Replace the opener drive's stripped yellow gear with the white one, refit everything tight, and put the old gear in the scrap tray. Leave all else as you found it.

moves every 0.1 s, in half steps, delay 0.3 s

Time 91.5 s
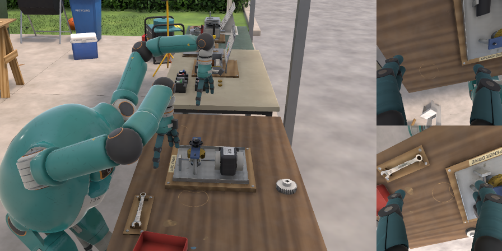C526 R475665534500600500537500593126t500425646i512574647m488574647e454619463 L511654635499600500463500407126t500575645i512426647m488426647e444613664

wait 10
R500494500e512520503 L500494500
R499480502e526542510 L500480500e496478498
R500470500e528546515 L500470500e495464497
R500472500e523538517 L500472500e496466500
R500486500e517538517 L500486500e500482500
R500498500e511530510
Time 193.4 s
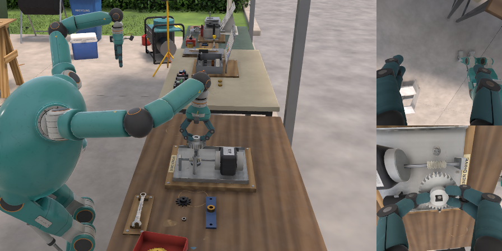C526 R502675576494600500400494506023t500478630i512518631m488519631e455632523 L403649749500600499523500403126t500575645i512426647m488426647e332606733

R500512500
R500512500
R500510500
R500510500e497498496
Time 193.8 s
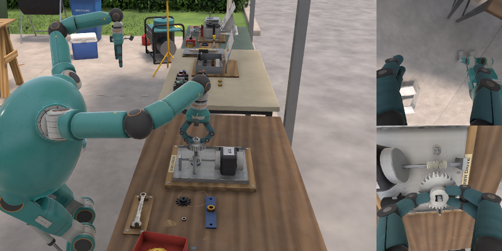C526 R502677576494600500400494506023t500478630i512518631m488519631e455633523 L403649749500600499523500403126t500575645i512426647m488426647e332606733

R500510500
R500510500
R500512500
R500512500
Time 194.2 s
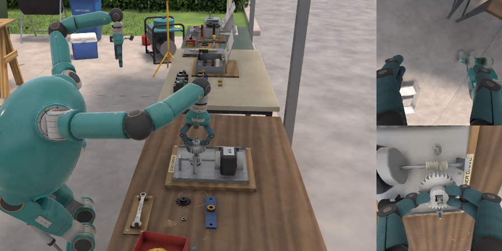C526 R502680576494600500400494506023t500478630i512518631m488519631e455633522 L403649749500600499523500403126t500575645i512426647m488426647e332606733

R500512500
R500510500
R500510500
R500512500
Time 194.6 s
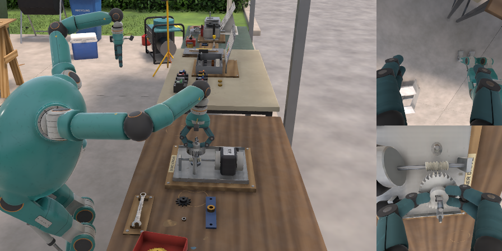C526 R502682577494600500400494506023t500478630i512518631m488519631e455634522 L403649749499600499523500403126t500575645i512426647m488426647e332606733

R500512500
R500510500
R500510500
R500510500
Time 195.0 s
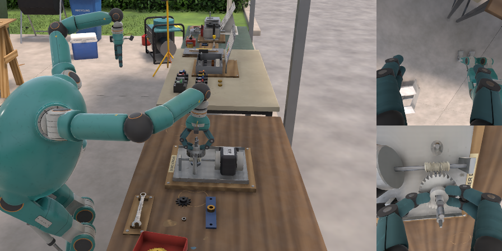C526 R502685577494600500400494506023t500478630i512518631m488519631e455635522 L403649749499600499523500403126t500575645i512426647m488426647e332606733

R500510500
R500508500
hold
R502500501500500500500
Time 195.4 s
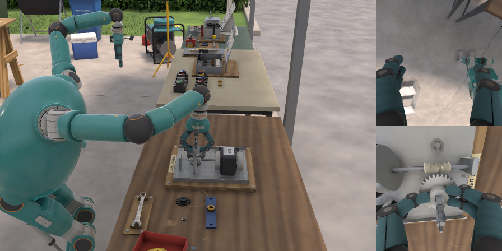C526 R502687577494600500400494506023t500478630i512518631m488519631e455636521 L403649749500600499523500403126t500575645i512426647m488426647e332606733

hold
hold
hold
hold
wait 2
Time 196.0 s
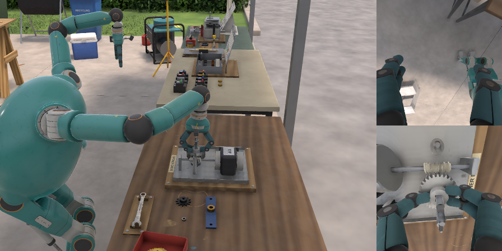C526 R502687577494600500400494506024t500477630i512518631m488519631e455636521 L403649749500600499523500403126t500575645i512426647m488426647e332606733

Rt500506498i500495497m500494497
R501500498t500499500i500500501m500500501
Rt500498500i500502500m500502500
R500500500t500497500i500503500m500503500
Rt500496500i500504499m500504499
Rt500492500i500510499m500508499
Rt500495500i500508500m500507500
Rt500498500
hold
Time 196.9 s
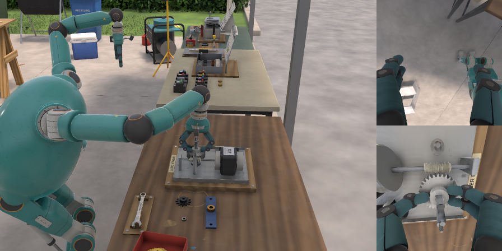C526 R502687576494600500400494506031t500474630i512521631m488523631e455636521 L403649749499600499523500403126t500575645i512426647m488426647e332606733

hold
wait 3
R500488500
R500474500
R502452501
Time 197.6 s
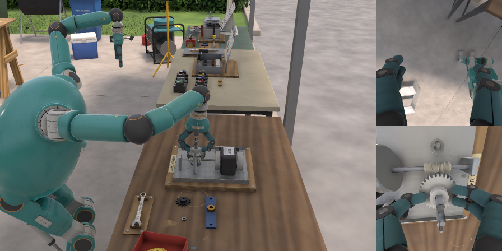C526 R502687576494600500400494506041t500470630i512528631m488529631e455636521 L403649749500600499523500403126t500575645i512426647m488426647e332606733

R500434500
R500430500
R501442498499500502500t500503500i500497500m500497500
R502460490t500505499i500498499m500498499
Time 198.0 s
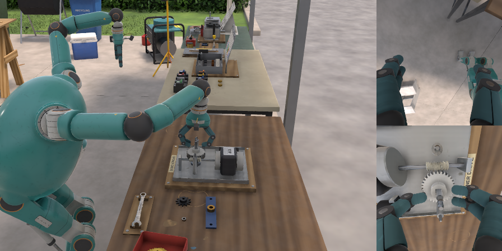C526 R502679576494600500400494506041t500470630i512528631m488529631e455634522 L403649749499600499523500403126t500575645i512426647m488426647e332606733

R504474478t500503500i500498500m500497500
R508484451t500503499i500499499m500499499
R512490426t500504498i500497499m500497499e479494464
R515496407t500507497i500495498m500495498e476494458
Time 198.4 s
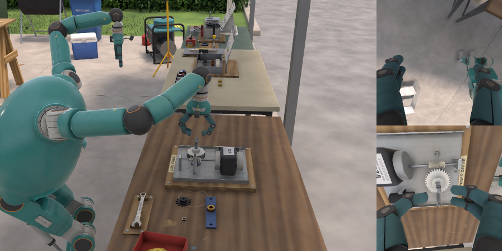C526 R502668575494600500400494506036t500473629i512526630m488527630e455630524 L403649749499600499523500403126t500575645i512426647m488426647e332606733

R517498398e474498457
R518500396t500496502i500502501m500501501e476498462
R518500396i500503502
R518500396
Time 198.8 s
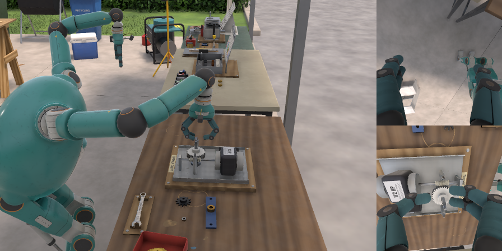C526 R505666558494600500400494506027t500479627i512523629m488523629e451629517 L403649749500600499523500403126t500575645i512426647m488426647e332606733

R517500393
R517504398
R516514399
R515530412
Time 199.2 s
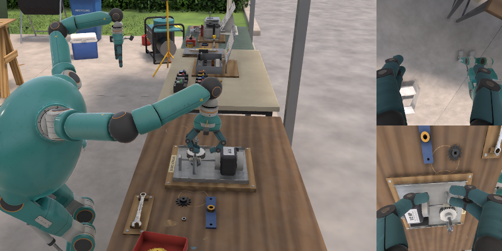C526 R509666535493600500400493506034t500474629i512525630m488525630e446629510 L403649749500600499523499403126t500575645i512426647m488426647e332606733

R512546428
R509568449
R505584465e494522484
R503586484
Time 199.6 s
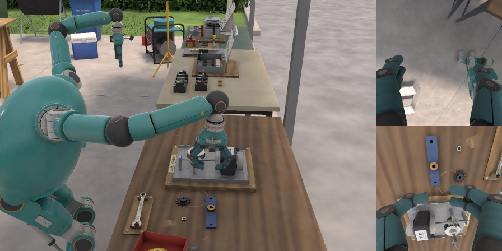C526 R512670515493600501400493506034t500473630i512525631m488525630e444631507 L403649749500600499523500403126t500575645i512426647m488426647e332606733

R500578496500500500500
R500558500
R500534500
R499516502
